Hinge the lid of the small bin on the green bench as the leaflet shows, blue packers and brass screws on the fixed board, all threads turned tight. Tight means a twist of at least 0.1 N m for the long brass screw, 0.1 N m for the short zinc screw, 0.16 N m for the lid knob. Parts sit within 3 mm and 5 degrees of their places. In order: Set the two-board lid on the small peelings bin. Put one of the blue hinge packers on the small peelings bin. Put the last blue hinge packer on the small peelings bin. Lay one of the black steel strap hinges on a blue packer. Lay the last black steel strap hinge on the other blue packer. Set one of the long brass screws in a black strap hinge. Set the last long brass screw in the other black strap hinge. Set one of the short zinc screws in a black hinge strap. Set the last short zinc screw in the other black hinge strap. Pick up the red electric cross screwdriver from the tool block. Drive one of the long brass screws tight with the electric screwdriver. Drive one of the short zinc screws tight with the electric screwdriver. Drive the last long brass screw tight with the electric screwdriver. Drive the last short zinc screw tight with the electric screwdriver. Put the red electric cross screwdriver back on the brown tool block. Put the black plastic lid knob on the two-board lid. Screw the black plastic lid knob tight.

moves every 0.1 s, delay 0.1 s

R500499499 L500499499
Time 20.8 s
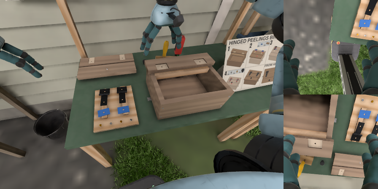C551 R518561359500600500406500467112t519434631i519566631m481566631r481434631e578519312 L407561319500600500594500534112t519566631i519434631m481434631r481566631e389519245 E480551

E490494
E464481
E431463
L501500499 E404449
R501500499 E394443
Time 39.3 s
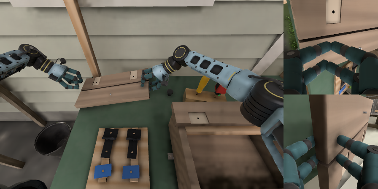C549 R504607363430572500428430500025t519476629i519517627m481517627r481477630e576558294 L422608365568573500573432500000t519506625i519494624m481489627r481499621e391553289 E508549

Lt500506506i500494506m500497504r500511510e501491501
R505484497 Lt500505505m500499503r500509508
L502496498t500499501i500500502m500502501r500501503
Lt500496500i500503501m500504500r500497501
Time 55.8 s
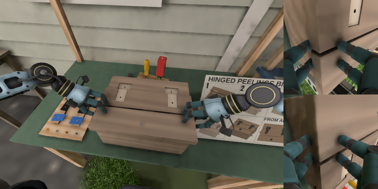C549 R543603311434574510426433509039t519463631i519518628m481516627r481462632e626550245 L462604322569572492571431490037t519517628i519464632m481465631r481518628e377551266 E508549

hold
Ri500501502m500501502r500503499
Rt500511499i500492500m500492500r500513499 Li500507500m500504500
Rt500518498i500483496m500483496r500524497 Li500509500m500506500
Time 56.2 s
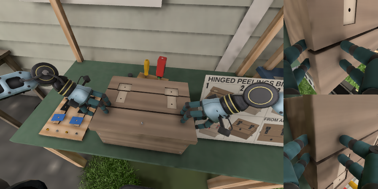C549 R542604311435576510425434508047t519459631i519522628m481520628r481455632e625550246 L462604322568573492573432489051t519523628i519456632m481459632r481524629e377551267 E508549

Rt500521497i500479493m500479493r500529496 Li500511499
Rt500515498i500486495m500489496r500522498 Li500512499m500508499
Rt500510499i500492498m500500501r500514499 L500498498i500514499m500509499
R499498498t500507499i500496499m500504502r500509499 Li500515499m500510499
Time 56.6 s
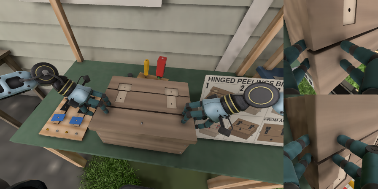C549 R543604311435575510425434508039t519462631i519517629m481510627r481459632e625550246 L462604322567574492573432489051t519523628i519456631m481458632r481524629e377551267 E508549

R499500498t500505499i500499500m500507502r500506499e498496505 L500500498i500516499m500510499
R499502498t500504500i500501501m500508503r500504500 L500501498i500516498m500510499
R499504498t500503500i500503501m500507502r500503500 L500504498i500516498m500510499
R500505498t500503500i500505501m500505501r500502500 L500505498i500516498
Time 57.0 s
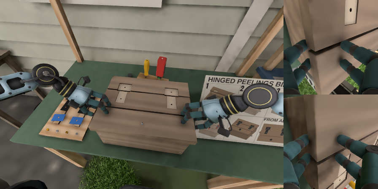C549 R543605311435575510425434508041t519460631i519518629m481516629r481457631e626550246 L462605322567574492573432489048t519523628i519459631m481461631r481524629e378551267 E508549

R500506498i500504501m500504501r500502500 L500506498i500516499m500510500
R501506498t500507500i500499500m500499500r500506500 L501505498i500516499
R501505498t500511499i500493498m500493498r500511500 L501503498
Rt500515498i500488496m500488496r500516499
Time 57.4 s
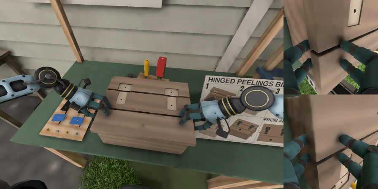C549 R543607311436576510425435508045t519459631i519521630m481519630r481457631e626550246 L462608322567574492573432489043t519523628i519463631m481463631r481524629e378552267 E508549

R500501498t500511499i500491498m500491497r500512500
Rt500507500i500496499m500496499r500506500
Rt500505500i500499500m500499500r500502500 Li500510499m500506499
Rt500504500i500501500m500501500r501500500 Lm500505499
R501500498t500502500 L500498499t500508501i500505500m500500499r500507501
R507497493t500501500 L493495500t500510502i500504500m500499500r500509502
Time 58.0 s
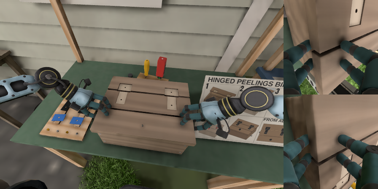C549 R543607311436576511425435508042t519461631i519519630m481518630r481459631e626551247 L462608322567574492573433489042t519523628i519465631m481465631r481524629e378552268 E508549

R513491488t500499500r500499500 L482491501t500510502i500503500m500498500r500510502
R518476480t500497500i500502500m500502500r500498500 L467485503501500502500t500515501i500493500m500489500r500515501
R520461473500500500500t500498500i500501500m500501500r500499500 L455483505503499504500t500512501i500490500m500487500r500513501
R525452467501498503500t500489500i500522501m500523501r500489500 L448491507507497509500i500488500m500491500r500510500
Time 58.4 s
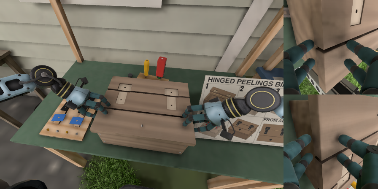C549 R546605309436576511424435508044t519460631i519520630m481519630r481459631e626551242 L457606323567574493573433489054t519535631i519465631m481462631r481535631e377552265 E508549

R531449463502496505500t500478500i500535502m500536502r500478500 L444503508510494514500t500504500i500494500m500498500
R539450460503493508500t500482500i500534501m500535501r500481500 L444513509513493518500e495510469
R544452458503492510500t500492499r500490499 L443519509514492520500e496512469
R546453457503491511500m500511499r500500499 L443522509515491521500
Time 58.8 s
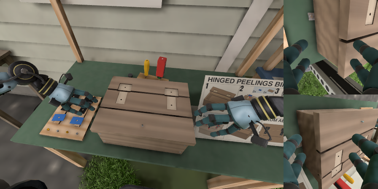C549 R554591299433573511427432505090t519442632i519548632m481547632r481442632e628551226 L442605326559581502580442487073t519544631i519455631m481454631r481544631e375554257 E508549

R547454457503490512500e490516450 L443523509515491522500
R547454457503490512500e489517460 L443523509515491522500
R546455459504490512500 L442523509515491522500
R540461464503491510500 L442523509515491521500
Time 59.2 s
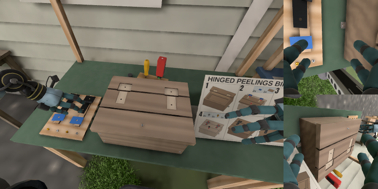C549 R568576287424565508435424496099t519442631i519557631m481557631r481442631e625556210 L424612330540590520592462487073t519545631i519455631m481455631r481544631e374557248 E508549

R532469470502493508500 L442523509515491521500
R520480480501495505500 L443523509516492521500
R511489489 L444523509515492521500e502504483
L452520507513493519500
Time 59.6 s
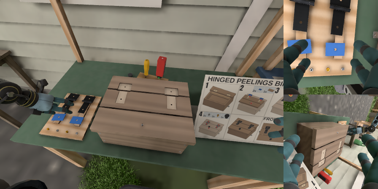C549 R578566278419558504442419489099t519442631i519558631m481558631r481442631e623559203 L406619333518591537598484492073t519545631i519455631m481455631r481544631e374558241 E508549

R502498498500499501500 L461516506511494515500
L475510503507496510500
hold
hold
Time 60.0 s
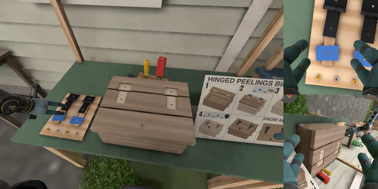C549 R580565277418557503443418488099t519442631i519558631m481558631r481442631e623559203 L393624336501588548600501497073t519545631i519455631m481455631r481544631e374559237 E508549

hold
hold
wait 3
R499500500 L499501500
hold
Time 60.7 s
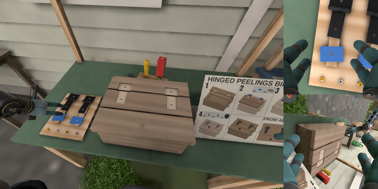C549 R580565277418557503444418488099t519442631i519558631m481558631r481442631e623559203 L392625336498587549600503498073t519545631i519455631m481455631r481544631e374559237 E508549

hold
L500500500
hold
hold
L500510499500500499500
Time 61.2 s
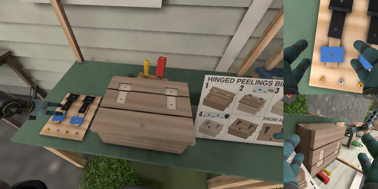C549 R580565277418557503444418488099t519442631i519558631m481558631r481442631e623559203 L392625336498587549600503498073t519545631i519455631m481455631r481544631e374559237 E508549

L501520499500500498500
L501528499
L501531499500499498500
L501528499
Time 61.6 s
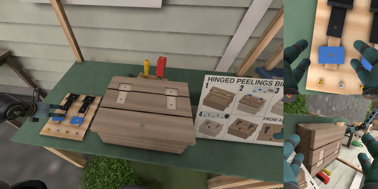C549 R580565277418557503443418488099t519442631i519558631m481558631r481442631e623559203 L392631336499587549600502498073t519545631i519455631m481455631r481544631e374558239 E508549

L500524499
L500516498500500499500
hold
L500503499
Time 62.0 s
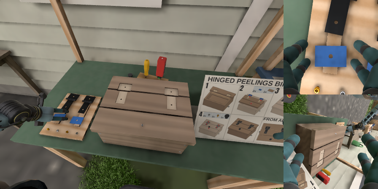C549 R580565277418557503443418488099t519442631i519558631m481558631r481442631e623559203 L392638336500587549600501499073t519545631i519455631m481455631r481544631e374558242 E508549

Lt500495500i500505500m500506500r500495500
Li500510500m500510500
Lt500495500m500505500r500495500
Lt500495500i500504500m500505500r500495500
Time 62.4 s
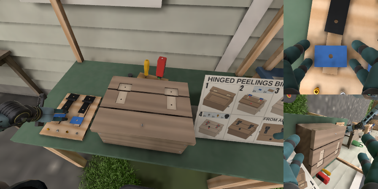C549 R580565277418557503444418488099t519442631i519558631m481558631r481442631e623559203 L392639336501587549600500499064t519541631i519461632m481461631r481541631e374558243 E508549

Lt500495500i500503500m500503500r500495500
Lt500497500i500505499m500506499r500495500
Lt500498500i500501500m500502500r500497500
Lt500497500i500504499m500505500r500495500
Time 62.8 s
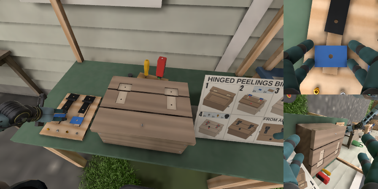C549 R580565277418557503444418488099t519442631i519558631m481558631r481442631e623559203 L392638336501587549600500498054t519536631i519466631m481464631r481537631e374558243 E508549

Lt500499500i500499500m500501500r500498500
Lm500502500r500497500
hold
Lr500497500
Lm500503500r500496500
hold
Lr500496500
L500498499m500504500r500496500
L503487500
L508475501499500500500m500505500r500495500
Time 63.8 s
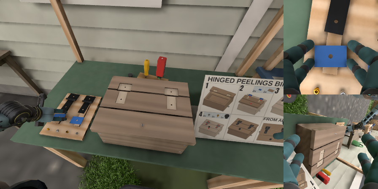C549 R580565277418557503444418488099t519442631i519558631m481558631r481442631e623559203 L392638336501587549600500498053t519535631i519465631m481463631r481536631e374558243 E508549

L522463505497501500500
L537456508495502500500
L549452512493503501500m500506499
L556451514492503501500r500495499
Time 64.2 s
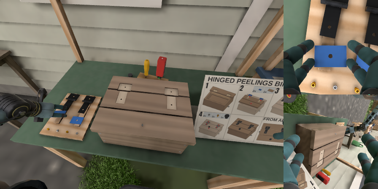C549 R580565277418557503443418488099t519442631i519558631m481558631r481442631e623559203 L397630338501588547600500498053t519535631i519465631m481463631r481536631e374557243 E508549

L559450514492503501500
L561450514492503501500r500494499
L561450513492503501500m500506499
L561450513492503500500
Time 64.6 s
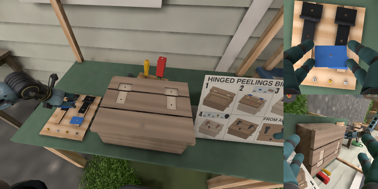C549 R579565277418557503443418488099t519442631i519558631m481558631r481442631e623559203 L414615342501592540600501495053t519535631i519465631m481464631r481536631e374554254 E508549

L562452514492503500500r500493499e521473559
L564456514492503500500e527471561
L568466513492503501500m500507500
L572476512491503501500
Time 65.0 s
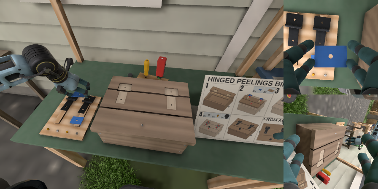C549 R579565277418557503443418488099t519442631i519558631m481558631r481442631e623559203 L432601346502595532600501492053t519535631i519465631m481464631r481536631e379548272 E508549

L575487511492503501500
L577494511492503500500r500493500
L578499511492503500500m500508499
L576501510493503500500e560488546
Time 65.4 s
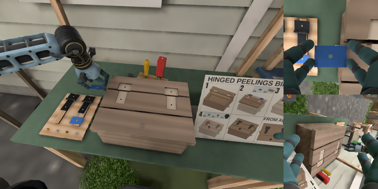C549 R579565277418557503443418488099t519442631i519558631m481558631r481442631e623559203 L454595350501597523599502489053t519535631i519465631m481464631r481536631e392540291 E508549

L566502509494502500500r500492499
L552502507496502499500m500508499
L533501504
L517501501499501499500m500509499
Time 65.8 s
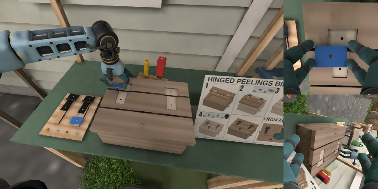C549 R579565277418557503444418488099t519442631i519558631m481558631r481442631e622559202 L475596353501599516599501487053t519535631i519465631m481464631r481536631e409537303 E508549

L506500500r500491499
hold
hold
hold
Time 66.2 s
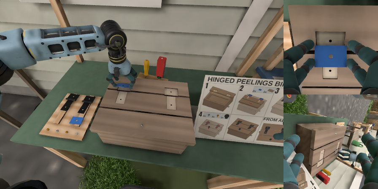C549 R579565276418557503444418488099t519442631i519558631m481558631r481442631e622559202 L480596353501599514599501486053t519535631i519465631m481464631r481536631e414537305 E508549

L499504506499500499500
L499509512498500499500r500490499
L500513516m500510499
L500514515498500499500
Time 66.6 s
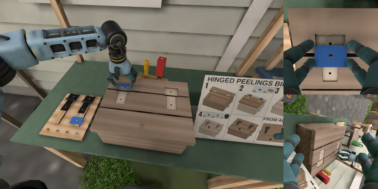C549 R579565277418556503444418488099t519442631i519558631m481558631r481442631e622559203 L480597355502599513599500486053t519535631i519465631m481464631r481536631e414538306 E508549

L500513511
L500511506t500506500i500494500m500504500r500496500
L499507503t500507500i500493500m500502500r500498500
L499504501500500500500i500493500m500501500r500499500
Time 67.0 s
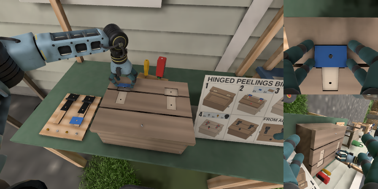C549 R579565276418556503444418488099t519442631i519558631m481558631r481442631e622559202 L480601359503599511599499486058t519537631i519463631m481464631r481536631e417540307 E508549

Lt500503500m500499500r500500499
Lm500499500r500501500
Lm500498500r500501500
Lm500498500r500502500
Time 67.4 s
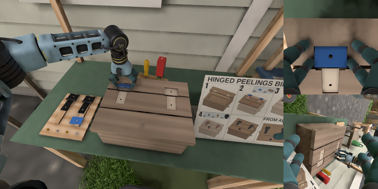C549 R579565276418556503444418488099t519442631i519558631m481558631r481442631e622559202 L480602359502599511599499486067t519542631i519458631m481462631r481538631e417541308 E508549

Lm500496500r500503500
Lr500504500
Lm500497500
hold
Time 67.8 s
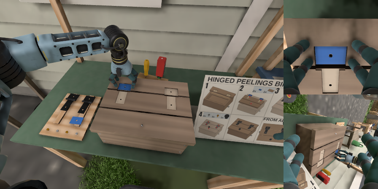C549 R579565276418556503444418488099t519442631i519558631m481558631r481442631e622559202 L480602359502599511599499486068t519542631i519458631m481459631r481541631e417541307 E508549

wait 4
L498499499
hold
hold
hold
L495489498t500503500i500497500m500497500r500503500
L489481496501500500500
L471479492504500499500i500498500
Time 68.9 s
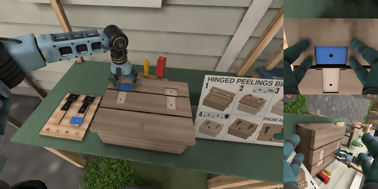C549 R579565276418556503444418488099t519442631i519558631m481558631r481442631e622559202 L480602359502599511599499486068t519542631i519458631m481458631r481542631e417540307 E508549

L453484488506500499500
L438490485508499499500
L430495483509499499500
R498499499 L427497482509499499500e442507452
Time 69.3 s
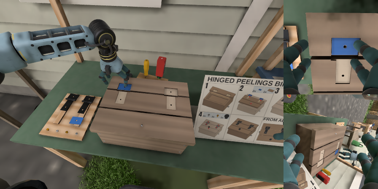C549 R579565276417556503444418488099t519442631i519558631m481558631r481442631e622559202 L469596357503599517599499486072t519544631i519456631m481456631r481544631e406539301 E508549

L427500481509499499500
L430508479509499499500
L434518475509499499500
L441531472510499500500
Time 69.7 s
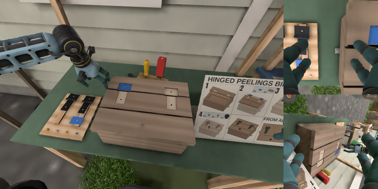C549 R579565277417556503444418488099t519442631i519558631m481558631r481442631e622559203 L448596352505596527599499487072t519544631i519456631m481456631r481544631e388542286 E508549

L449542469510499500500
L456550467509499500500
L460553467509499499500
L462555467509499499500
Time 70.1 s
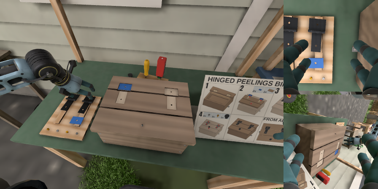C549 R579565277418556503444418488099t519442631i519558631m481558631r481442631e623559203 L431607344505593537599500488072t519544631i519456631m481456631r481544631e377550267 E508549

L464553467509500499500
L469546471508500499500
L475536477506500499500e498508461
L484523485504500500500
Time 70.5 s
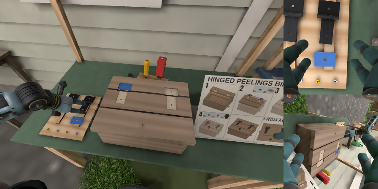C549 R579565277418557503444418488099t519442631i519558631m481558631r481442631e623559203 L420623335506589545599500488072t519544631i519456631m481456631r481544631e374555250 E508549

hold
hold
L499501498
hold
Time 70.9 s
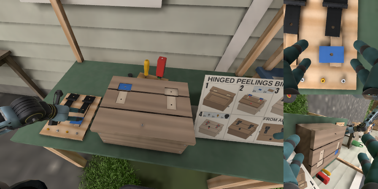C549 R579565277418557503444418488099t519442631i519558631m481558631r481442631e623559203 L416628332506587548599500488072t519544631i519456631m481456631r481544631e374557244 E508549

hold
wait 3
L501500500
hold
hold
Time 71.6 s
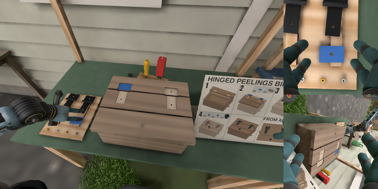C549 R579565277418557503444418488099t519442631i519558631m481558631r481442631e623559203 L416628332506587548599500488072t519544631i519456631m481456631r481544631e374557244 E508549

hold
L500508499
L501515499
L501521499
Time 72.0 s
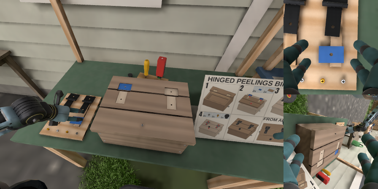C549 R579565277418557503444418488099t519442631i519558631m481558631r481442631e623559203 L417629332506587548599500488072t519544631i519456631m481456631r481544631e374557244 E508549

L501522499
L501521499
L500518499
L500512499
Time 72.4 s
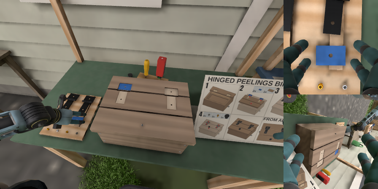C549 R579565277418557503444418488099t519442631i519558631m481558631r481442631e623559203 L417636332506587548599500488072t519544631i519456631m481456631r481544631e374556248 E508549

L500507499
hold
Lt500495500i500505500m500505500r500495500
hold
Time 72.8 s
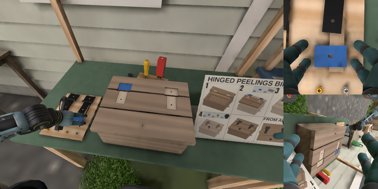C549 R579565277418557503444418488099t519442631i519558631m481558631r481442631e623559203 L417638332506587548599500488072t519544631i519456631m481456631r481544631e374556250 E508549

Lt500495500i500505500r500495500
Lt500495500i500505500m500505500r500495500
Lt500495500i500505500m500505500r500495500
Lt500499500i500502500m500501500r500498500
